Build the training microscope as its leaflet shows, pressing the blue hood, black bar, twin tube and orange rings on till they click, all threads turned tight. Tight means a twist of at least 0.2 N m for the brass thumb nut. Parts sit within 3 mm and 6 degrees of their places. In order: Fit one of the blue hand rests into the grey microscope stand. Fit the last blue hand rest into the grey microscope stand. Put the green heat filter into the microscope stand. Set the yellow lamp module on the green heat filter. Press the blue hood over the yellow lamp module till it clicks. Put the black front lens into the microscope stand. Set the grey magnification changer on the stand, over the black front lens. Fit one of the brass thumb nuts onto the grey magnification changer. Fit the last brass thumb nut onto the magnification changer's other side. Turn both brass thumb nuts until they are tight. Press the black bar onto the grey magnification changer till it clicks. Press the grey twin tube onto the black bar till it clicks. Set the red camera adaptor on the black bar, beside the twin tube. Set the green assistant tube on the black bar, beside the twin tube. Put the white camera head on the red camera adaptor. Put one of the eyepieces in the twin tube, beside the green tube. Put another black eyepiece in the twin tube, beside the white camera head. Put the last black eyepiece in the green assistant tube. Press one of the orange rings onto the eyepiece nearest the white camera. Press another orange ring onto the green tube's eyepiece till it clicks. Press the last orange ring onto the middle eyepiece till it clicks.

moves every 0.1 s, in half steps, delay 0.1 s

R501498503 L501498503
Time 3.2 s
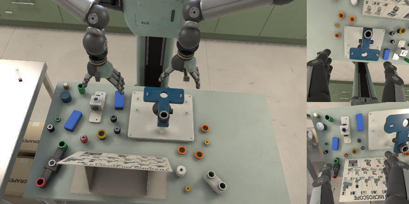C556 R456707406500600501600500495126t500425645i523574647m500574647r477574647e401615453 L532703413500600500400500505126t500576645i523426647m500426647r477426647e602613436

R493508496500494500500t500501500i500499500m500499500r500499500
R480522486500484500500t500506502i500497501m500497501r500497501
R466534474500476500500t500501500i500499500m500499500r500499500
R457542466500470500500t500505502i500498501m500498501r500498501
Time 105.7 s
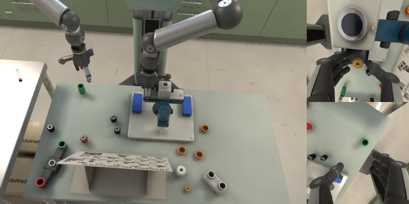C556 R426743451500600500452500588071t500455645i523544647m500544647r477544647e370640486 L501742427499600504495504400040t500529645i523472647m500472647r477472647e567636434

L517426493
L528416483e530444517
L549426468
L564442456498500499500
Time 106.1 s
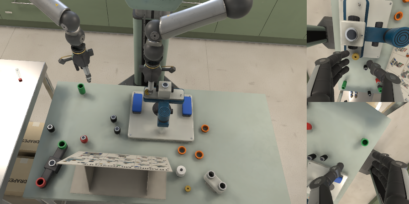C556 R426743451500600500452500588071t500455645i523544647m500544647r477544647e370640486 L507726423499600503495503400043t500531645i523470647m500471647r477471647e574625438

L577464446
L583484445
L583500443
L581510444498500499500
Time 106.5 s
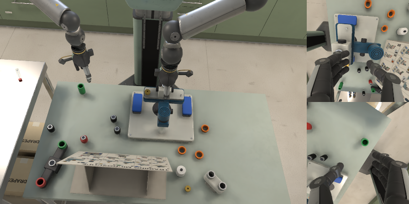C556 R426743451500600500452500588071t500455645i523544647m500544647r477544647e370640486 L524721410499600503495503400043t500531645i523470647m500471647r477471647e586623441

L577522446e529512505
L576532448e521516502
L576542448498500499500e517524497
L573552451496500498500
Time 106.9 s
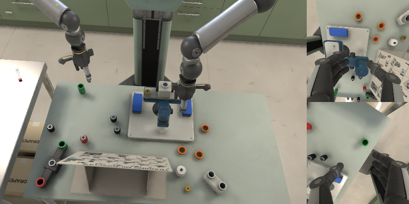C556 R426743451500600500452500588071t500455645i523544647m500544647r477544647e370640486 L540728397499600502495502400043t500531645i523470647m500471647r477471647e592626441

L566562456
L557568461e512558490
L548578470e508568488
L537582478498500499500
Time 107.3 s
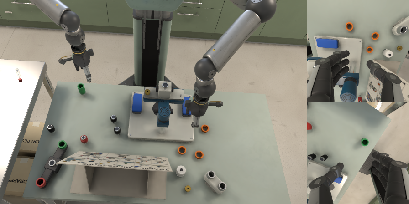C556 R426743451500600500452500588071t500455645i523544647m500544647r477544647e370640486 L553744388500600502495502400043t500531645i523470647m500470647r477471647e595638439

L521570488496500498500
L511556496e501552494
L504530500
hold
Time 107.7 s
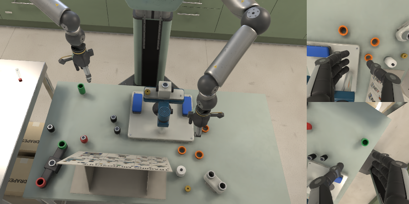C556 R426743451500600500452500588071t500455645i523544647m500544647r477544647e370640486 L556756385500600501495501400043t500531645i523470647m500470647r477471647e594648438

hold
hold
hold
L499498502
hold
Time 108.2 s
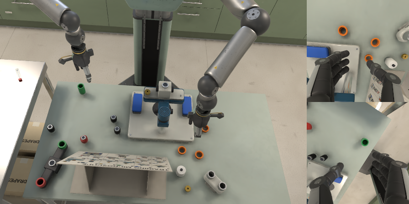C556 R426743451500600500452500588071t500455645i523544647m500544647r477544647e370640486 L556756385500600500495500400043t500531645i523470647m500470647r477471647e594648438

L499498502
hold
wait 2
B501502498
B503509494
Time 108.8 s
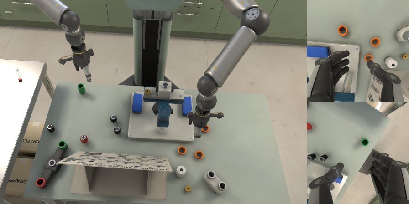C556 R426743451500600500452500588071t500455645i523544647m500544647r477544647e370640486 L556756385500600500495500400043t500531645i523470647m500470647r477471647e594648438

B507519487
B512530480
B516539474
B519546469
